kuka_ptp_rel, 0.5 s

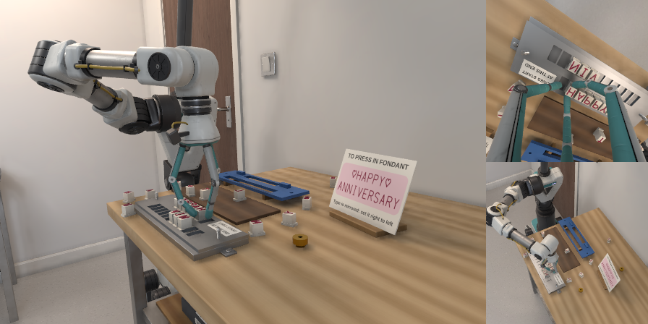R joints 135 40 -122 78 -65 84 29, 675 -218 38, -3 1 -100, -100 -3 3, 26, tips 0 -19 200, 17 9 200, -16 9 199. Torso joints 144. Camera 1302 -502 268, -84 52 -19, 53 85 -4

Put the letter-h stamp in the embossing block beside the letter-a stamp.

GRIP(32.6)
SET_thumb({thumb_x 0.0, thumb_y -4.6, thumb_z -0.5})
SET_index({index_x 3.8, index_y 2.7, index_z -0.4})
SET_middle({middle_x -5.2, middle_y 3.2, middle_z -0.3})
